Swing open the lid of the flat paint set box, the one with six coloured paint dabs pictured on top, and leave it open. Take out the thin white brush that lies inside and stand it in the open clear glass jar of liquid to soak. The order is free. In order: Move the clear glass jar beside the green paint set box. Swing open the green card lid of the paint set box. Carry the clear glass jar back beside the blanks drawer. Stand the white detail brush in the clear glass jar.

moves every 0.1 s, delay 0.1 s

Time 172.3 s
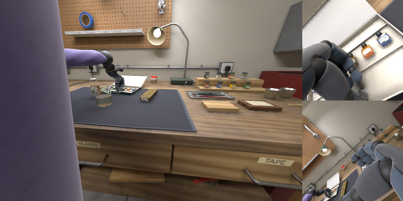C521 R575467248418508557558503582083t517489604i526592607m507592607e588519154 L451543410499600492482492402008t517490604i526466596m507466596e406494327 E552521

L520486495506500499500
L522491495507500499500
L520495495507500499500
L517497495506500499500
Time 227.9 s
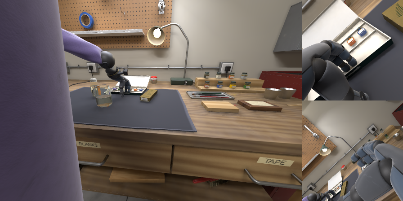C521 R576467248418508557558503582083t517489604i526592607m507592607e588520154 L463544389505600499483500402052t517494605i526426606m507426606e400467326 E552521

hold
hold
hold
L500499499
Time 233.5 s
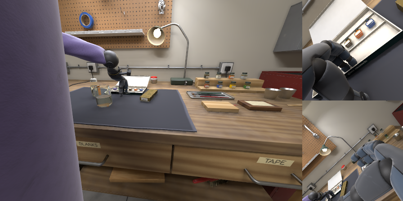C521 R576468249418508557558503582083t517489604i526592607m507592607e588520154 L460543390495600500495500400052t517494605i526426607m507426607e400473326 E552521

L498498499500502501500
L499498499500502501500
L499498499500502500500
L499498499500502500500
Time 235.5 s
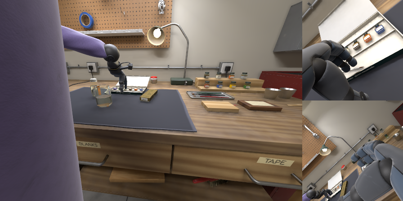C521 R576468249418508557558503582083t517489604i526592607m507592607e588520154 L460536391500600500511500401053t517494605i526425607m507425607e401471326 E552521

hold
hold
L496497501501493500500t500506501i500495500m500495500e498530500
L494497503501486500500t500516500i500483500m500483500e500552498
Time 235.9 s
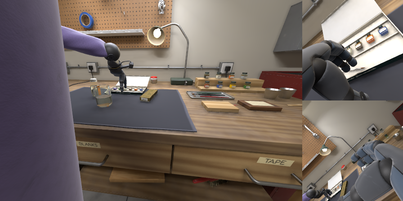C521 R576467248418508557558503582083t517489604i526592607m507592607e588520154 L460536391500600501516501401055t517495606i526424607m507424607e400476326 E552521

L492499503500483500500t500516499
L494498503500484500500i500489499m500489499
L494498503500484500500
L494498503501484501500
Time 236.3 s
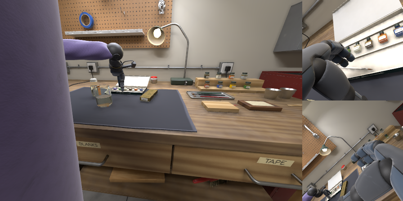C521 R576468248418508557558503582083t517489604i526592607m507592607e588520154 L458536393500600500537500407082t517510604i526409607m507409607e404492326 E552521

L494498503501484501500e515515505
L495497504501483500500e516512505
L494497504501483500500
L494498504500484500500
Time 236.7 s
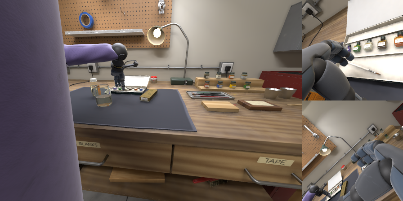C521 R576467248418508557558503582083t517489604i526592607m507592607e588519154 L456535396499600501559501419082t517511604i526408606m507408606e410497328 E552521

L494500504500484500500
L495500504501484501500
L495501503501484501500
L495501503501484501500
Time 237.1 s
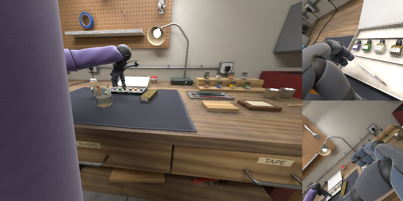C521 R576468249418508557558503582083t517489604i526592607m507592607e588520154 L453536398498600501576502436082t517511604i526408606m507408606e417502330 E552521

L495502504500484501500
L495501504500484501500
L495501504501484500500
L495501504501484500500
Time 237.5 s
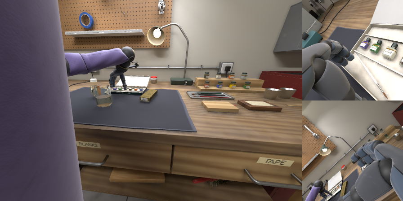C521 R576468248418508557558503582083t517489604i526592607m507592607e588520154 L451537401497600501591503459082t517511604i526408606m507408606e425504332 E552521

L494501504500483501500
L495501503500485501500
L497500501501491501500
hold
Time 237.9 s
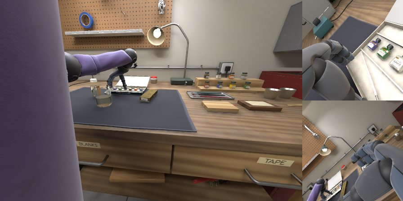C521 R576468249418508557558503582083t517489604i526592607m507592607e588520154 L449538402496600500597504478082t517511604i526408606m507408606e432504333 E552521

hold
hold
hold
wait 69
L500501499500500499500
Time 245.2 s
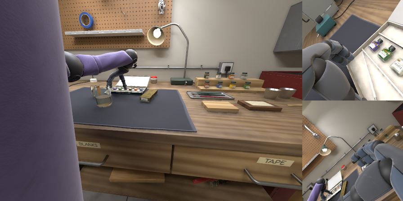C521 R575468248418508557558503582083t517489604i526592607m507592607e588520154 L449538402496600501598505479082t517511604i526408606m507408606e432504333 E552521

L500504500
L500505501500501499500
L500505500
L500505500500501499500
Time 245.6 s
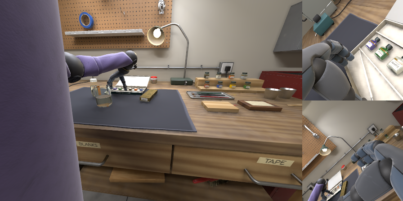C521 R575468248418508557558503582083t517489604i526592607m507592607e588520154 L450541403497600501597503478082t517511604i526408606m507408606e433504333 E552521

L500504500500501499500
hold
L499500499
hold
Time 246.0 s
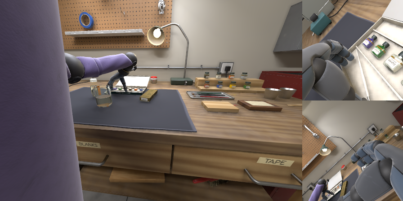C521 R575468248418508557558503582083t517489604i526592607m507592607e588520154 L450542404498600501597502477082t517511604i526408606m507408606e433505333 E552521

hold
hold
hold
hold
hold
hold
hold
hold
hold
hold
hold
hold
hold
L500498498
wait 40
L499499499
L499501499500500499500
L500501498
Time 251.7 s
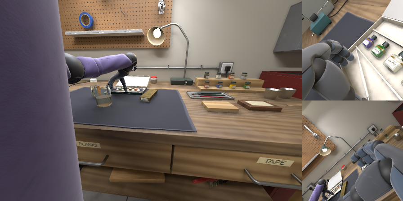C521 R575468248418508557558503582083t517489604i526592607m507592607e588520154 L449543404498600501597502477082t517511604i526408606m507408606e433505333 E552521

L500501498
hold
L499500499
hold
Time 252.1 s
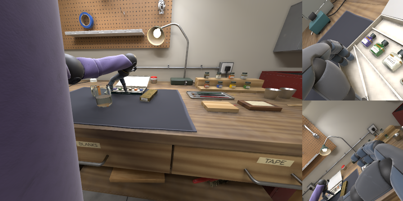C521 R575468248418508557558503582083t517489604i526592607m507592607e588520154 L450544404498600501597502477082t517511604i526408606m507408606e433505333 E552521

hold
L500499499500502500500
L500499500500503500500
L500498500500504500500
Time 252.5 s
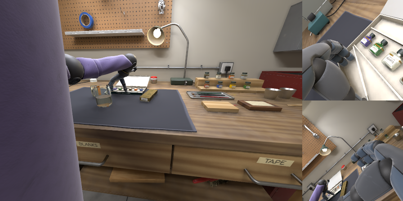C521 R575468248418508557558503582083t517489604i526592607m507592607e588520154 L450544404499600500597501475082t517511604i526408606m507408606e432505333 E552521

L500498500500504500500
L500499500500504500500
L500499500500503500500
L500499500500503500500
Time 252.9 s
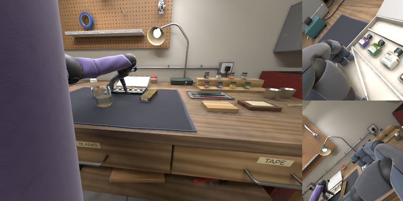C521 R575468248418508557558503582083t517489604i526592607m507592607e588520154 L450544404499600500595501469082t517511604i526408606m507408606e431505332 E552521

L500498500500504500500
L500498500500504500500
L500499500500503500500t500499499
L500499500500502500500t500499500
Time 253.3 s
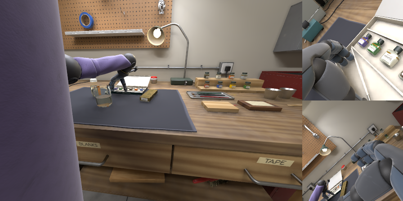C521 R575468248418508557558503582083t517489604i526592607m507592607e588520154 L450544405499600500593501465082t517511604i526408606m507408606e431505332 E552521

L500498499t500500501
L499497499t500500501
L499495499
L499493498501500500500
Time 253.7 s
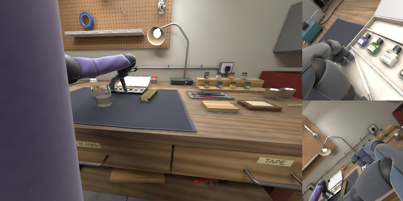C521 R575468248418508557558503582083t517489604i526592607m507592607e588520154 L450543405499600500593501464082t517511604i526408606m507408606e430505332 E552521

L500491498501499501500
L500490498501498502500t500501500
L500489498501499502500
L500492498
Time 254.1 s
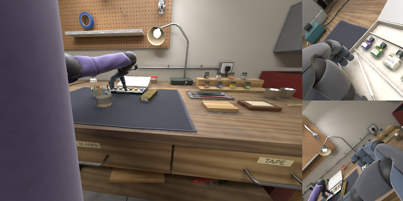C521 R576468248418508557558503582083t517489604i526592607m507592607e588520154 L450540405496600501594504465082t517511604i526408606m507408606e431504333 E552521

hold
L500498498
hold
L499498498500499500500
L500499499500497500500
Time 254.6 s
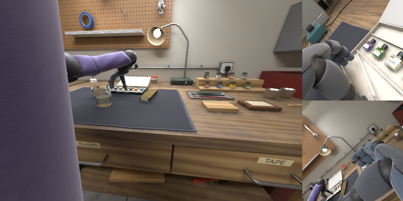C521 R575468248418508557558503582083t517489604i526592607m507592607e588520154 L450539405496600501594504466082t517511604i526408606m507408606e431504333 E552521

L502501499500494500500
L502502499500493500500
L502503499500494499500
L501504499
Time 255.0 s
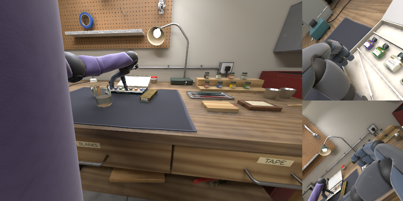C521 R576468248418508557558503582083t517489604i526592607m507592607e588520154 L451541405496600501597504474082t517511604i526408606m507408606e435504333 E552521

L500505499
L499504498
L499503498
hold
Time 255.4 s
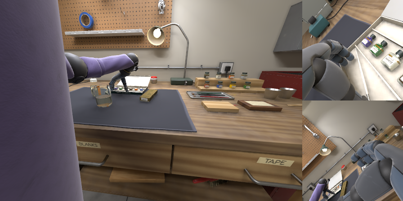C521 R575468248418508557558503582083t517489604i526592607m507592607e588520154 L451543405497600501597503475082t517511604i526408606m507408606e435505333 E552521

L500501499
L500501499
hold
hold
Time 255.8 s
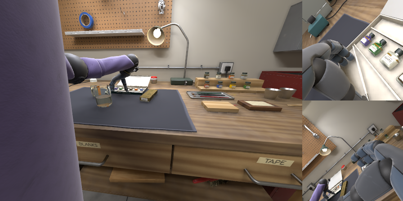C521 R575468248418508557558503582083t517489604i526592607m507592607e588520154 L451544405497600501597503475082t517512604i526408606m507408606e436505333 E552521

L499499498
Lt500499500
hold
hold
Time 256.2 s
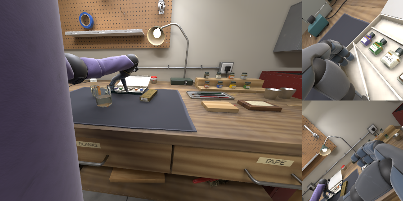C521 R575468248418508557558503582083t517489604i526592607m507592607e588520154 L451544405497600501597503475082t517512604i526408606m507408606e435505333 E552521

hold
hold
hold
hold
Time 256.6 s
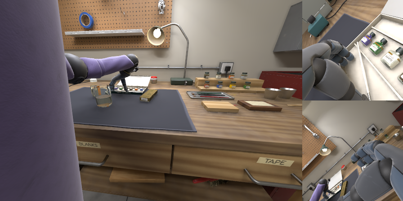C521 R575468248418508557558503582083t517489604i526592607m507592607e588520154 L451544405497600501597503475082t517511604i526408606m507408606e435505333 E552521

hold
hold
hold
Lt499499499
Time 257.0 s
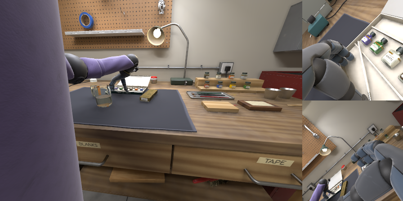C521 R575468248418508557558503582083t517489604i526592607m507592607e588520154 L451544405497600501597503475082t517511604i526408606m507408606e435505333 E552521

Lt499500499
Lt499502498
Lt500501500
Lt501500501
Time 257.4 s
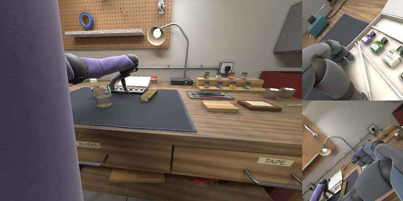C521 R575468248418508557558503582083t517489604i526592607m507592607e588520154 L451544405497600501597503475082t516512602i526408606m507408606e435505333 E552521

Lt501499502
hold
L500498499
L500497499
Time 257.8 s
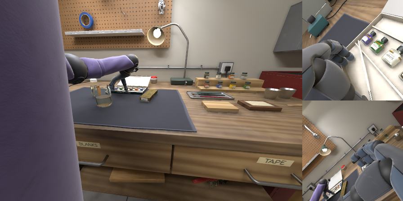C521 R575468248418508557558503582083t517489604i526592607m507592607e588520154 L451544405497600501597503475082t517511604i526408606m507408606e436505333 E552521

L500496499
L499495498
L499494498
L499493499500500501500
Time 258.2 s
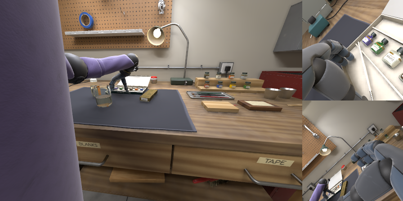C521 R575468248418508557558503582083t517489604i526592607m507592607e588520154 L451542405497600501597503475082t517511604i526408606m507408606e435505333 E552521

L501491499501500505500
L502489500502502508500
L502489505503508510500
L500491507503511509500e499496502
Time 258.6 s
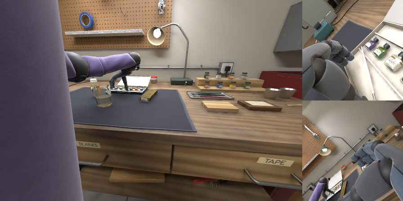C521 R576468248418508557558503582083t517489604i526592607m507592607e588520154 L452539406486599504594514470082t517511604i526408606m507408606e437504334 E552521

L500495504502507505500e498497501
hold
hold
L497498502503502496500
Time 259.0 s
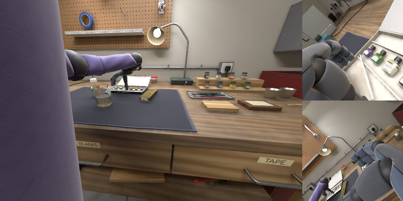C521 R575467248418508557558503582083t517489604i526592607m507592607e588519154 L452538408482598506591519464082t517511604i526408606m507408606e436503334 E552521

L494497505506504491500
L494497506507504490500
L495497507507504490500
L495497507506505490500
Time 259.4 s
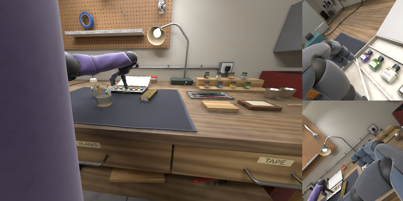C521 R575467248418508557558503582083t517489604i526592607m507592607e588519154 L450538411496599516591510460082t517511604i526408606m507408606e428503333 E552521

L495497507506505489500
L495499506506505490500
L495501504506504491500
L497501503505503493500
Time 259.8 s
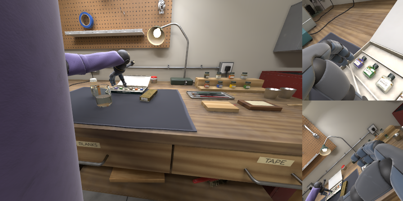C521 R575467248418508557558503582083t517489604i526592607m507592607e588519154 L448538415512596524589500454082t517511604i526408606m507408606e419503330 E552521

L498501502
L499501501501500499500
hold
hold
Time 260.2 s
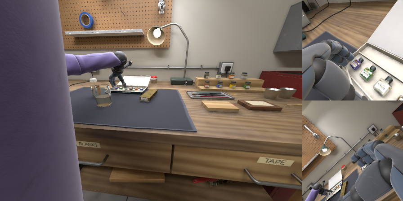C521 R575467248418508557558503582083t517489604i526592607m507592607e588519154 L448539416516595527588499453082t517511604i526408606m507408606e418503330 E552521

L499498498
hold
L498499498
L497500497
L497501497
L499502498
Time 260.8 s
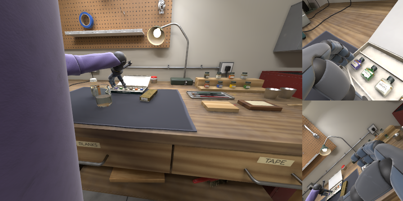C521 R575467248418508557558503582083t517489604i526592607m507592607e588519154 L447539415516595527588499453082t517511604i526408606m507408606e417503329 E552521

L500501499
L500500499
hold
L499500498
hold
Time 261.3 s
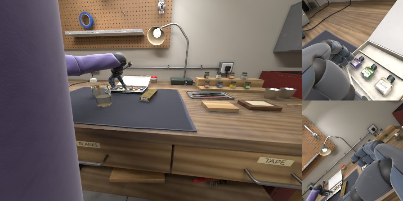C521 R575467248418508557558503582083t517489604i526592607m507592607e588519154 L447540415516595527588499453082t517511604i526408606m507408606e417503329 E552521

L500500499
L500499499
hold
hold
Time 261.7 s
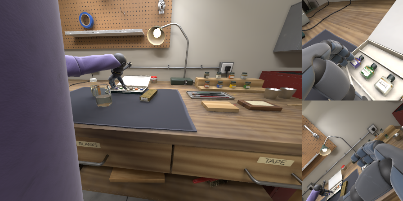C521 R575467248418508557558503582083t517489604i526592607m507592607e588519154 L447541415516595527588499453082t517511604i526408606m507408606e417503329 E552521

hold
hold
L499499498
L499500498
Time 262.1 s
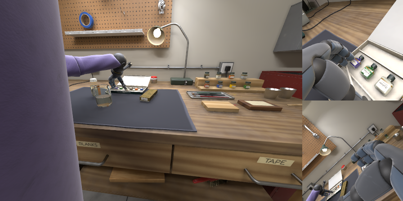C521 R575467248418508557558503582083t517489604i526592607m507592607e588519154 L447541415516595527588499453082t517511604i526408606m507408606e417503329 E552521

L500500499
hold
hold
hold
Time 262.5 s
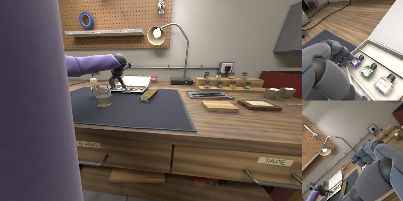C521 R575467248418508557558503582083t517489604i526592607m507592607e588519154 L447542415516595527588499453082t517511604i526408606m507408606e418504329 E552521

hold
hold
L499498498500502499500
L499497497500505499500
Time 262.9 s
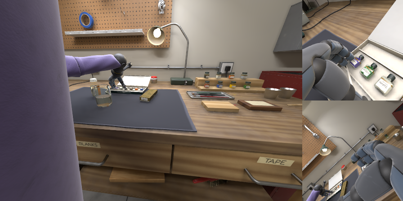C521 R575467248418508557558503582083t517489604i526592607m507592607e588519154 L447542415516595527588498453082t517511604i526408606m507408606e417504329 E552521

L498497496499505499500
L498498496499505499500
L499498497500505499500
L499498497500505500500
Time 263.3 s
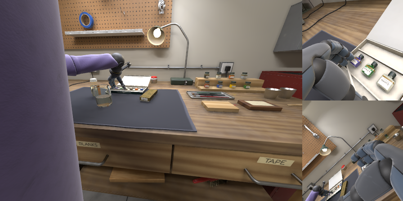C521 R575467248418508557558503582083t517489604i526592607m507592607e588519154 L447541414519595524584497446082t517511604i526408606m507408606e413502328 E552521

L499498497500505499500
L498498497499504499500
L498498498499503500500
L499498498500501500500e499496501
